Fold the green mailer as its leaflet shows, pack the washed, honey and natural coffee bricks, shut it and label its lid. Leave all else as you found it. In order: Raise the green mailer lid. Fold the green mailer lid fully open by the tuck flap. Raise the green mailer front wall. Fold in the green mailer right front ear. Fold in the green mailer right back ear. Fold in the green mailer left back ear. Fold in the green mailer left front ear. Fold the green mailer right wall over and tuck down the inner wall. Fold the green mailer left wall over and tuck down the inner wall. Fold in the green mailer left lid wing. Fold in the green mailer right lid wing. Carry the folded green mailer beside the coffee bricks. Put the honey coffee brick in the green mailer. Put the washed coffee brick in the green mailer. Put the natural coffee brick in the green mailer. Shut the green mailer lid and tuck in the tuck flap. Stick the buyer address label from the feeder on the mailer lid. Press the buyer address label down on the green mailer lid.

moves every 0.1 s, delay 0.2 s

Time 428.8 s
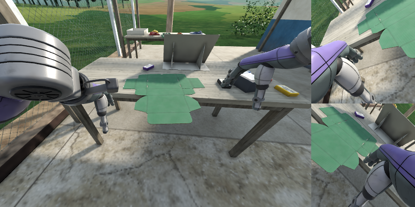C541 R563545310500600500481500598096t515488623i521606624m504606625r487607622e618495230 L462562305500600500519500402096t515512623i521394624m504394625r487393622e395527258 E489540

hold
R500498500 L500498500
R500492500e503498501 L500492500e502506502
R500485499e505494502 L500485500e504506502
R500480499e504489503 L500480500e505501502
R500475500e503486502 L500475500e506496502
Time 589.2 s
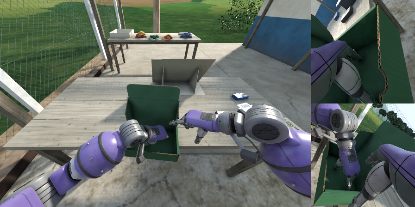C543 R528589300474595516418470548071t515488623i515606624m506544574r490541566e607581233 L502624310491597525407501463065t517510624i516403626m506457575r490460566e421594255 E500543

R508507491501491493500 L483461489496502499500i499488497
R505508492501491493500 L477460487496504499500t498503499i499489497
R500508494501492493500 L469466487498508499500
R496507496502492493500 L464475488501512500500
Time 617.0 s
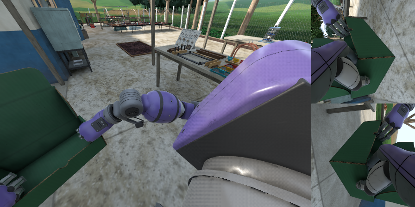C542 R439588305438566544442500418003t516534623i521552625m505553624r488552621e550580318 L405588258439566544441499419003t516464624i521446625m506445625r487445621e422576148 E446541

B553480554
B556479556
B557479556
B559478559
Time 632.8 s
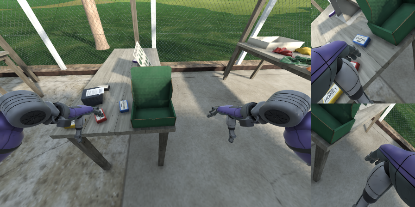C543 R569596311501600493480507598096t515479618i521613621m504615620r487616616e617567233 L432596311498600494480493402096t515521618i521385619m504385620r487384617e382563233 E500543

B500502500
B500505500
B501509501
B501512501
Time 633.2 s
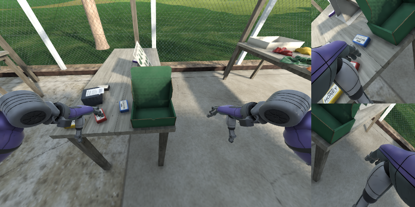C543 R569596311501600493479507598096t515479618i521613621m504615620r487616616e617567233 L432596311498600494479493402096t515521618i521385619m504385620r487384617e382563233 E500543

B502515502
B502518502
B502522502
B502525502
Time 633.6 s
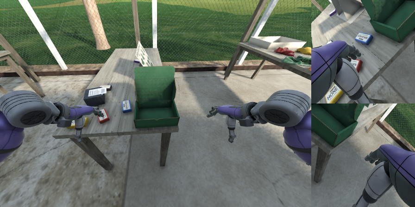C543 R569596311501600493479507598096t515479618i521613621m504615620r487616616e617567233 L432596311498600494479493402096t515521618i521385619m504385620r487384617e382563233 E500543

B503527503
B503530503
B503531503
B503534503
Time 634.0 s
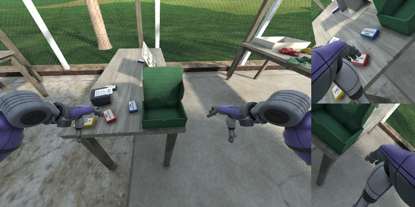C543 R569596311501600493479507598096t515479618i521613621m504615620r487616616e617567233 L432596311498600494479493402096t515521618i521385619m504385620r487384617e382563234 E500543

B503535504
B503538504
B503538504
B504539504
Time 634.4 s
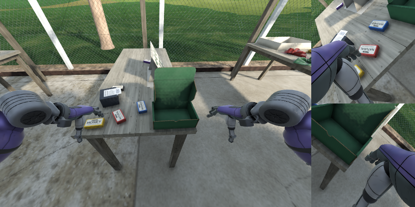C543 R569596311501600493479507598096t515479618i521613621m504615620r487616616e617567233 L432596311498600494479493402096t515521618i521385619m504385620r487384617e381563233 E500543

B504539504
B504541504
B504540504
B504539504
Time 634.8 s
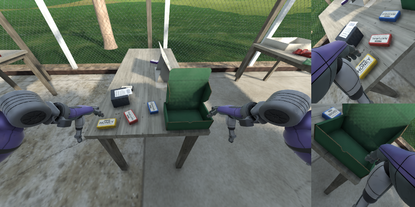C543 R569596311501600493479507598096t515479618i521613621m504615620r487616616e617567233 L432596311498600494479493402096t515521618i521385619m504385620r487384617e382563233 E500543

B503539503
B503538503
B503537504
B503535504
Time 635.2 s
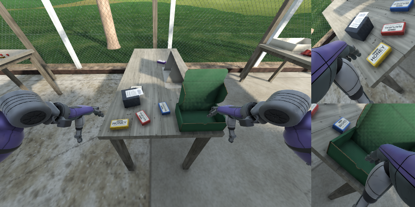C543 R569596311501600493479507598096t515479618i521613621m504615620r487616616e617567233 L432596311498600494479493402096t515521618i521385619m504385620r487384617e382563233 E500543

B503533503
B503531503
B503529503
B503526503
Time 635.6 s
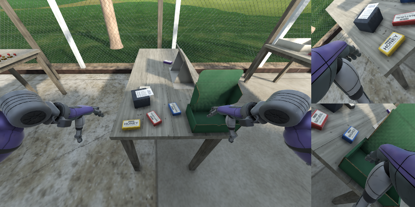C543 R569596311501600493479507598096t515479618i521613621m504615620r487616616e617567233 L432596311498600494479493402096t515521618i521385619m504385620r487384617e382563233 E500543

B502523502
B502520502
B502518502
B501514501
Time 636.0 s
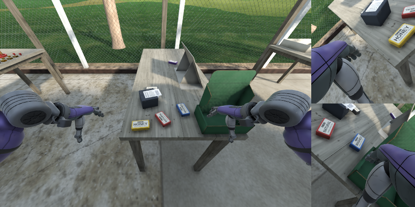C543 R569596311501600493479507598096t515479618i521613621m504615620r487616616e617567233 L432596311498600494479493402096t515521618i521385619m504385620r487384617e382563233 E500543

B501511501
B501507501
B501504501
hold
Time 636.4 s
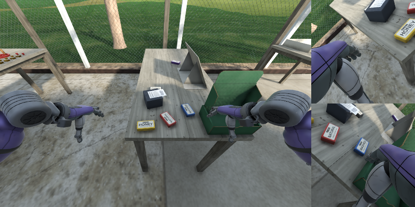C543 R569596311501600493479507598096t515479618i521613621m504615620r487616616e617567233 L432596311498600494479493402096t515521618i521385619m504385620r487384617e382563233 E500543

hold
hold
R497500511 L512500503500508500500
R493500522501500500500 L524500507501516499500
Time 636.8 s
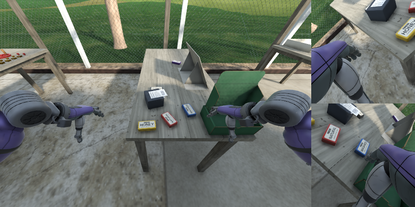C543 R569596311501600493479507598096t515479618i521613621m504615620r487616616e617567233 L432596311498600494479493402096t515521618i521385619m504385620r487384617e382563233 E500543

R491501527 L530500510501519499500
R491501527501499500500 L530500510501519499500
R491500526502499500500 L530500509501520499500
R491499527 L529500508501520499500
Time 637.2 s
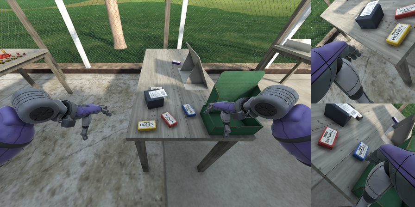C543 R567596318501600494479507598096t515479618i521613621m504615620r487616616e613570240 L440596314498600495462494408096t515521618i521385619m504385620r487384617e385567239 E500543

R492500526 L529500508500519499500
R492500526501500501500 L529500509500519499500
R492500527502500501500 L530500509501519499500
R492500527 L529501509501519499500
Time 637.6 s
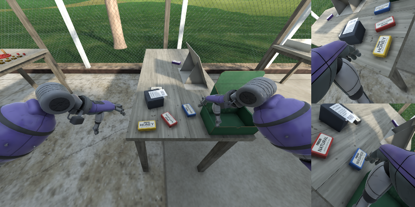C543 R563596330501600495478505598096t515479618i521613621m504615620r487616616e607574250 L452596317497600496437495422096t515521618i521385619m504385620r487384617e392572249 E500543

R492500526502499500500 L528501508501519499500
R491500526 L529500508501520498500
R492500526 L529500509501519498500
R492500527502500500500 L529500509501519499500
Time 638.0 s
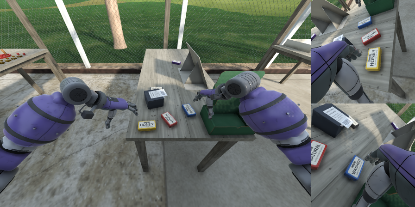C543 R560596341500600497478503597096t515479618i521613621m504615620r487616616e600575259 L465596321498600498418497443096t515521618i521385619m504385620r487384617e400574259 E500543

R492500527 L529500509501519499500
R492500526502500500500 L530500509500519499500
R491500526 L529500509500519499500
R492501524 L527500508501518499500
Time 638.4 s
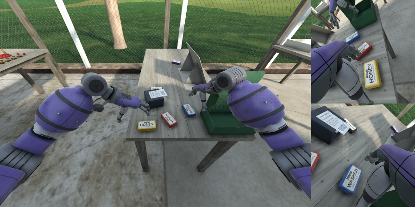C543 R556596353500600498477502597096t515479618i521613621m504615620r487616616e593574268 L477596325499600499405499469096t515521618i521385619m504385620r487384617e410575269 E500543

R495500515501500500500 L517500505501511500500
hold
hold
hold
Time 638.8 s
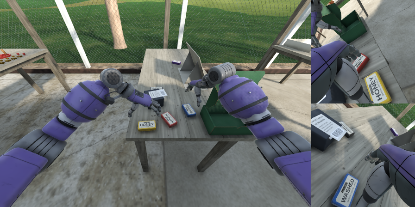C544 R553596362500600499477501597096t515479618i521613621m504615620r487616616e587572274 L488596328500600500400500493096t515521618i521385619m504385620r487384617e420573277 E500543

hold
hold
R501518500 L501518503
R500535501 L502535505
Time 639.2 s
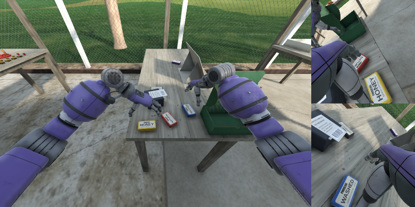C543 R553596362500600500477500597096t515479618i521613621m504615620r487616616e587572274 L488596328499600500400499493096t515521618i521385619m504385620r487384617e420573277 E500543

R500544500 L502542505500499500500
R500539501 L502539504
R500535500 L501535501
R500530500 L501530500
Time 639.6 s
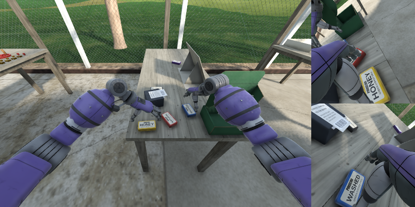C543 R553610362500600500477501597096t515479618i521613621m504615620r487616616e586576271 L488609330500600500400500492096t515521618i521385619m504385620r487384617e421577275 E500543

R500525500 L500524500
R500520500 L500520500
R500511499 L500512500
R500504499
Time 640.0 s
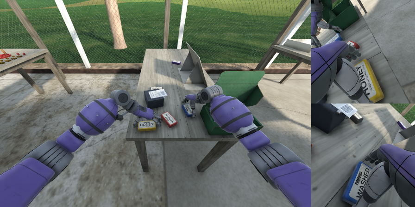C543 R553622362500600500477500597096t515479618i521613621m504615620r487616616e584580269 L489622330500600500400500492096t515521618i521385619m504385620r487384617e423582272 E500543

hold
hold
Rt500505503i500487504m500496503r500494503 Lt500495503i500508504m500505503r500507504
Rt500510506i500482505m500490506r500489505 Lt500490505i500513506m500511505r500512505
Rt500512505i500490503m500489505r500488505 Lt500490505i500513505m500512505r500513504
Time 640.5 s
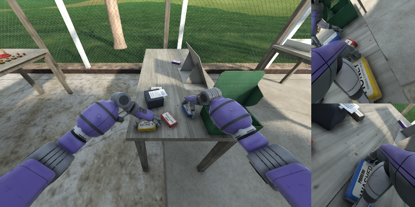C543 R553624362500600500477500597096t515479618i521613621m504615620r487616616e583581269 L489624330500600500400500492096t515521618i521385619m504385620r487384617e423583271 E500543

Rt500505502i501504499m500488503r500490503 Lt500490504i500511503m500511503r500512502
Rt500501500m500489501r500490501 Lt500495502i500496499m500510501r500511500
Rm500488500r500488500 Lt501504498m500512500r500512500
Rm500488500r500489500 Lt500498500i500505501m500499500r500501500
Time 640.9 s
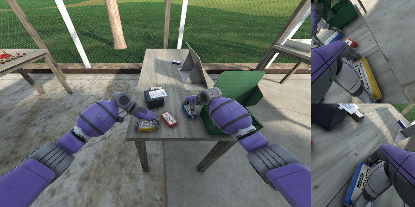C543 R553623362500600500477500597096t515484621i521603625m504602625r488602622e583581269 L489623330500600500400500492096t514513623i521398625m504398625r487399621e423583271 E500543

Rt500508502i500496501m500502500r500501500 Lt499490503i500512503m500499501r501502501
Rt500516504i499493502m500504500 Lt498481505i500514503m500497500r501501500
Rt499521505i499491502m500503500 Lt500484504i500509501m500503500r501504501
Rt498514503m500496500r500498500 Lr500504501
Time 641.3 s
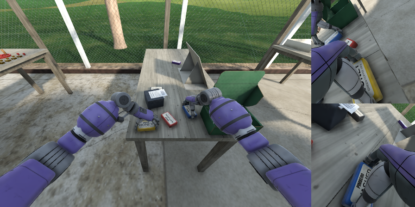C543 R553624362500600500477500597096t516483621i521603625m504597626r487597622e583581269 L489624330500600500400500492096t515514622i521400625m504400626r487401621e423583271 E500543

Rt498510502i500492502m500493500r501496501 Lt501486503r500505501
Ri500493502r501495501 Lr500504501
hold
Rr500496501
R500499500 L500497500
R500495500 L500492500
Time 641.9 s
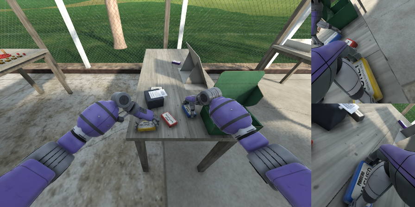C543 R553623362500600500477501597096t515488622i521602625m504600625r488600622e583581269 L489624330499600500400499492096t515513622i521401625m504400625r487401622e423583271 E500543

R500491501 L500482500
R500489501 L500471500
R500485500t497509502r501497500 L499463500
R500477500 L498459500500499500500
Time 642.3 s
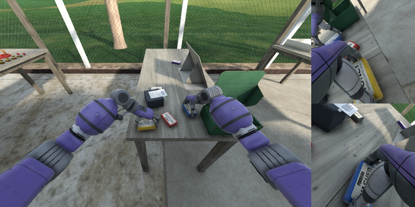C543 R553621362500600500477500597096t516489623i521602625m504600625r487600622e583581269 L489618330500600500400500492096t516513622i521400625m504400625r487401622e423582272 E500543

R500471500 L492460498500495500500
R500468500 L482465494499489500500
R501469497 L474476490499484500500
R502469494 L471487490499481501500
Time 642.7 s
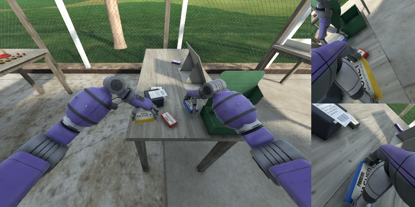C543 R553611362500600500477500597096t514487622i521601626m504599625r488600622e585578270 L486602329500600500401500487096t516513622i521400625m504400625r487401622e420577275 E500543

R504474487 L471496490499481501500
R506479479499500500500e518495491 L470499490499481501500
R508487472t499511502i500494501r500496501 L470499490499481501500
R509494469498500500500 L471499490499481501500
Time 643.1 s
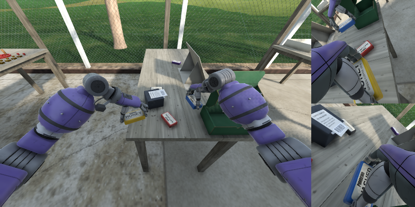C543 R554599358500600500477500597096t514487622i521601626m504599625r488600622e588575271 L474597325499600499408498460096t516513622i521400625m504400625r487401622e409576268 E500543

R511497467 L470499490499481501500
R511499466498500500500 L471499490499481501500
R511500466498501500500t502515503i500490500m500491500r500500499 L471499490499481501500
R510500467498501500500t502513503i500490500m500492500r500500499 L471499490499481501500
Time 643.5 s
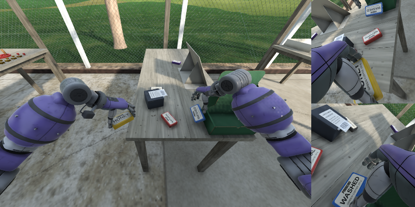C543 R559596345501600498477502597085t513496624i521596626m504595625r488597622e597575263 L461596321498600497423497436096t516513622i521400625m504400625r487401622e399575258 E500543

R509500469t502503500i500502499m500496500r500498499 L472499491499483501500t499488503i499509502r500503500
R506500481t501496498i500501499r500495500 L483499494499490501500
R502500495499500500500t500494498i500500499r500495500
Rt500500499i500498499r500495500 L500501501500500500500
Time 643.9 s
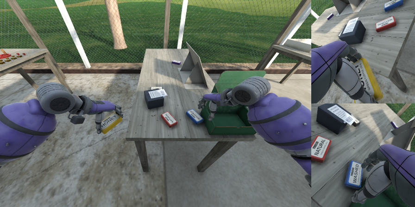C543 R563596331501600497478503598068t515506626i521591626m504587625r488595621e605574252 L450596317498600496442495419096t516513622i521400625m504400625r487401622e391571248 E500543

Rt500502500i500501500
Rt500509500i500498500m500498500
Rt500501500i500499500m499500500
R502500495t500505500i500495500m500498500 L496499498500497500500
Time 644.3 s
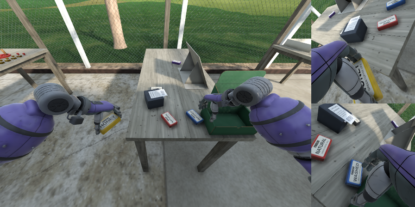C543 R563596331501600496478504598071t515503624i521590625m504588625r488590621e606574251 L449596317498600496443495418096t516514622i521401625m504401625r487401622e390571246 E500543

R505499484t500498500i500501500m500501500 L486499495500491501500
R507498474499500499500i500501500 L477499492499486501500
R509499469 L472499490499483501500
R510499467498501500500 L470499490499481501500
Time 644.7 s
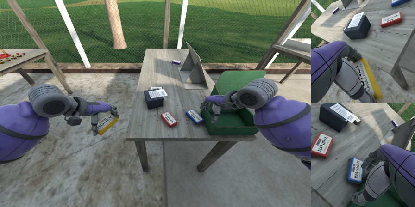C544 R564596327501600496478504598065t515507625i521587626m504587625r488589621e608573248 L446596315498600495450495414096t516514622i521401625m504400625r487401622e389570244 E500543

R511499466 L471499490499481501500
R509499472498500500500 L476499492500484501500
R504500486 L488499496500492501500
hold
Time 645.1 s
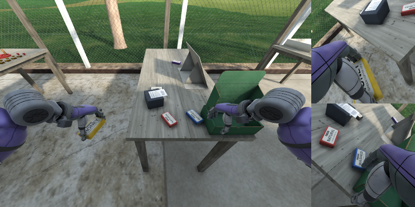C543 R568595313501600494479506598068t515506625i521589625m504588625r488589621e616568236 L433595311498600493475493403096t516514622i521401625m504401625r487401622e382563235 E500543

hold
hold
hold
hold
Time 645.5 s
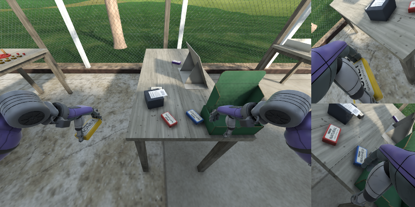C544 R569595311501600493479507598068t515506625i521589625m504588625r488589621e617566233 L431595311498600493479493402096t516514622i521401625m504401625r487401622e381562233 E500543

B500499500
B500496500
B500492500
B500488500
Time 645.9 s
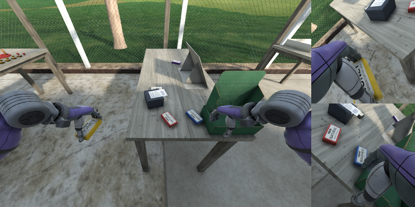C543 R569595311501600493479507598068t515506625i521589625m504588625r488589621e617566233 L431595311498600493479493402096t516514622i521401625m504401625r487401622e381562233 E500543

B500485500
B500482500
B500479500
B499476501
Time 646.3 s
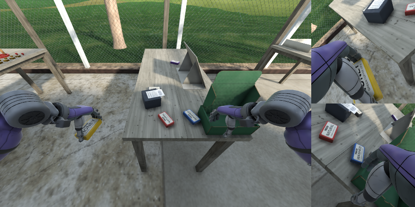C543 R569595311501600493479507598068t515506625i521589625m504588625r488589621e617566233 L431595311498600493479493402096t516514622i521401625m504401625r487401622e380562233 E500543

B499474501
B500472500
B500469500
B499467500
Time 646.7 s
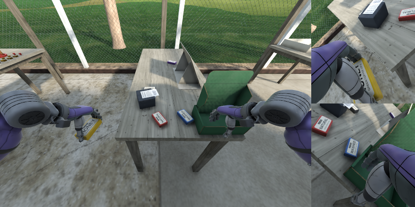C543 R569595311501600493479507598068t515506625i521589625m504588625r488589621e616566233 L431595311498600493479493402096t516514622i521401625m504401625r487401622e380562233 E500543

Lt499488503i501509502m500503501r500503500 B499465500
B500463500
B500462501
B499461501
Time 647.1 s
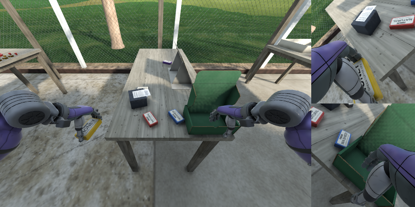C543 R569595311501600493479507598068t515506625i521589625m504588625r488589621e615566233 L431595311498600493479493402096t516514622i521401625m504401626r487401621e379562233 E500543

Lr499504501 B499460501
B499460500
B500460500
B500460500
